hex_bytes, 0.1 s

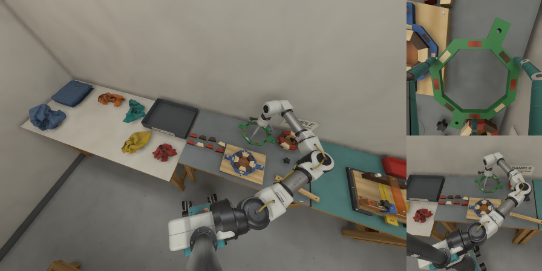R 393 923 546, 0 100 1, 63 0 78, 175, tips 0 -104 194, 91 53 194, -94 55 192. Base. Camera 1043, -1 87 50, 100 1 0

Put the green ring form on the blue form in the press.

7BE6B77B87FC8047A6000800800800800800800800800800800800800
